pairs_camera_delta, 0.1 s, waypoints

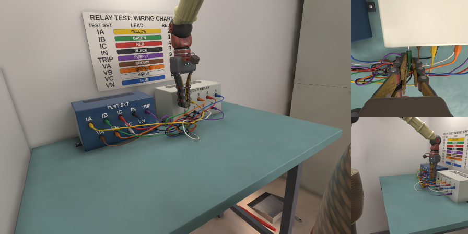R 40 -60 784, 8 95 31, 84 -23 49, 11. Base. Camera 309, -7 -94 -32

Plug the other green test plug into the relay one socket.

position x=-1 y=-1 z=+3 rotation rx=-0.2 ry=-0.7 rz=+0.0 grip=-10 | base forward=+0 left=+0 turn_left=+0.0
